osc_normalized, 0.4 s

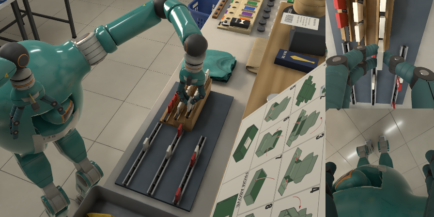R 256 -96 249, 0 -1 -100, -15 -99 1, 126, tips 0 -75 145, 12 74 147, -12 74 147. L 460 372 156, -2 0 -100, 93 37 -2, 3, tips 0 11 145, 12 -9 146, -12 -9 147. Camera 992 -318 963, -50 51 -70, 72 70 0

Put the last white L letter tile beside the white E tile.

[0.000, 0.000, 0.000, 0.000, 0.000, 0.000, -1.00, 0.000, 0.000, 0.000, 0.000, 0.000, 0.000, 0.000, 0.000, 0.000, 0.001, 0.000, -0.162, 0.000, 0.000, 0.000, 1.00, 0.000, 0.000, 0.000, 0.000, 0.000, 0.000, 0.000, 0.000, 0.000]
